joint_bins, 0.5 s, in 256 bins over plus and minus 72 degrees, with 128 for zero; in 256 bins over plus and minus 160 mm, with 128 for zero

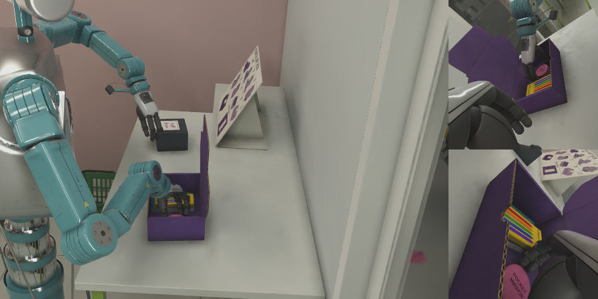R joints 23 40 -51 120 18 -62 9, 407 -136 21, 17 -16 -97, 68 73 0, 69, tips 15 5 125, 21 88 125, 4 89 125. L joints 88 65 -103 125 80 -33 -14, 397 161 144, 9 -6 -99, -31 95 -9, 28, tips 15 -25 125, 21 -68 125, 4 -68 126. Torso joints 320. Base. Camera 94 -1369 933, 30 83 -47, 95 -32 5

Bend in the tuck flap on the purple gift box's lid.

133 130 131 138 135 116 129 175 128 130 128 128 125 128 128 125 128 128 128 128 128 128 128 128 73 128 128 128 128 128 128 128 128 128 128 128 128 128
